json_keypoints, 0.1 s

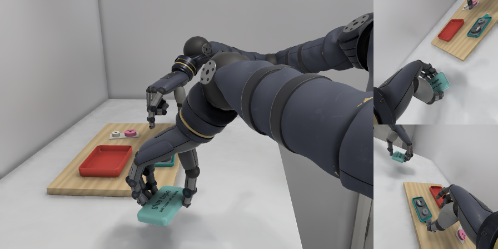R 554 -183 92, 10 29 -95, 72 64 27, 44, tips 15 6 122, 15 87 123, 6 44 74, -10 40 66, -21 39 60. L 533 124 79, -1 0 -100, -91 42 1, 44, tips 15 -18 124, 21 -77 125, 4 -77 125, -13 -77 122, -28 -72 109. Base. Camera 501 610 372, 0 -94 -34, -100 1 -3
{"right": {"points": [541.8, -217.4, 206.0, 530.3, -203.6, 83.0, 576.9, -162.7, 100.1], "thumb": [15.3, 6.2, 122.1], "index": [15.0, 87.1, 123.5], "middle": [5.9, 43.9, 74.5], "ring": [-9.8, 39.9, 66.3], "little": [-21.2, 39.3, 59.9]}, "left": {"points": [534.1, 123.7, 199.4, 504.0, 137.5, 79.7, 562.0, 110.4, 79.1], "thumb": [14.7, -18.4, 124.1], "index": [21.4, -77.5, 125.5], "middle": [4.3, -77.3, 125.2], "ring": [-12.5, -76.9, 121.7], "little": [-27.5, -72.1, 109.2]}, "base": [0.0, 0.0, 0.000]}

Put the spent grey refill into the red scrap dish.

{"right": {"points": [547.0, -189.7, 200.4, 537.2, -182.6, 78.4, 573.9, -149.7, 87.7], "thumb": [16.3, 16.2, 107.1], "index": [16.0, 77.1, 107.5], "middle": [5.9, 43.9, 74.4], "ring": [-9.8, 39.9, 66.2], "little": [-21.3, 38.9, 59.9]}, "left": {"points": [534.0, 123.8, 199.5, 510.6, 134.4, 79.7, 555.4, 113.5, 79.2], "thumb": [15.9, -50.4, 114.3], "index": [20.3, -59.1, 121.6], "middle": [4.0, -66.8, 122.9], "ring": [-12.3, -72.2, 120.8], "little": [-27.5, -72.0, 109.2]}, "base": [0.1, 0.0, 0.000]}
